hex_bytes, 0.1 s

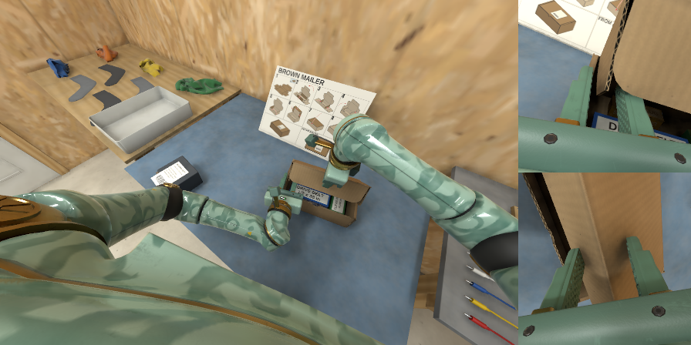R 211 429 301, 10 97 23, 38 -25 89, 43. L 108 491 340, 34 10 94, 94 -8 -33, 24. Base. Camera 599, 0 80 60, 100 0 0

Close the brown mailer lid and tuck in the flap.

800800800800800800A407FF7FD7AE7F47FF802C80800800800
